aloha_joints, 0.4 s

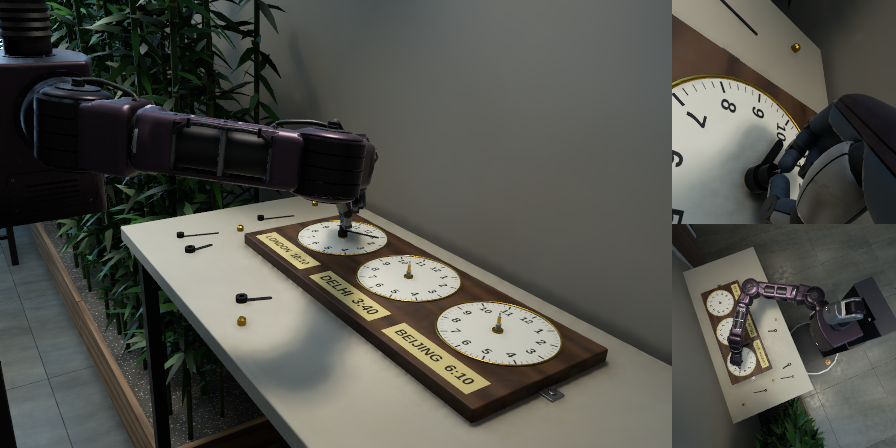R joints 83 40 -96 94 82 -39 -11, 551 -60 44, 16 -3 -99, 43 90 4, 0, tips 15 31 91, 15 48 92, 6 36 62, -8 34 55, -18 33 50. Torso joints 642. Base. Camera -82 -966 474, 52 77 -36, 84 -55 3
[1.447, 0.701, -1.683, 1.646, 1.428, -0.686, -0.196, 0.00, 0.015, 0.031, 0.091, 0.015, 0.048, 0.092, 0.006, 0.036, 0.062, -0.008, 0.034, 0.055, -0.018, 0.033, 0.050, 0.642, 0.000, 0.000, 0.000]

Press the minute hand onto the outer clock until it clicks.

[1.432, 0.698, -1.687, 1.639, 1.418, -0.675, -0.198, 0.03, 0.015, 0.029, 0.091, 0.014, 0.051, 0.094, 0.005, 0.037, 0.063, -0.008, 0.034, 0.055, -0.018, 0.033, 0.050, 0.642, 0.000, 0.000, 0.000]
